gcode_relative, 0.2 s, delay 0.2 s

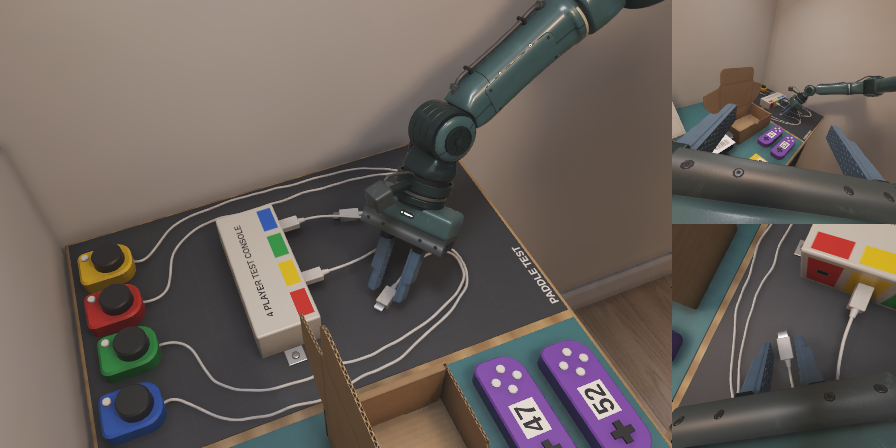R 465 -505 27, 51 17 -85, 32 -95 1, 27. L 384 71 353, 25 -96 -12, -97 -25 1, 110. Base. Camera 794 -154 711, -38 -53 -76, -79 62 -4

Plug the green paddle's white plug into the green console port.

T1 G91 G1 X0.0 Y0.1 Z-0.8
